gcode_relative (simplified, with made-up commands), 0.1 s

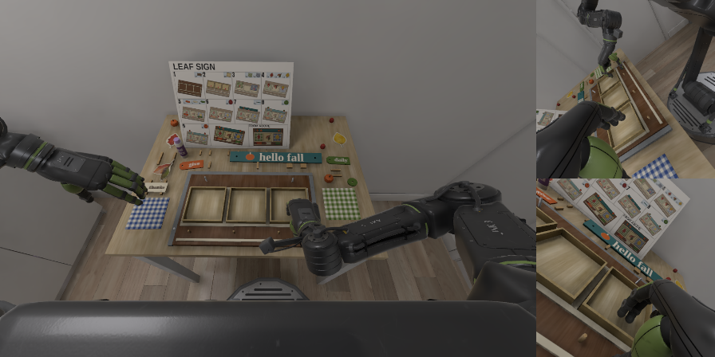R 326 -72 842, 17 4 -98, 98 5 18, 47, tips 10 7 125, 24 68 125, 7 68 125, -10 40 66, -21 39 60. L 317 361 990, 0 0 -100, 1 100 0, 96, tips 15 12 123, 21 -106 124, 4 -106 125, -13 -107 122, -28 -104 102. Base. Head 0 56. Camera 92 2 1408, 56 0 -83, 0 -100 0

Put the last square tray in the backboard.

T1 G91 G1 X0.2 Y0.2 Z8.5 A0.0 B0.0 C0.0 S36.1
T1 M100 (thumb) 3.5 10.8 -0.2
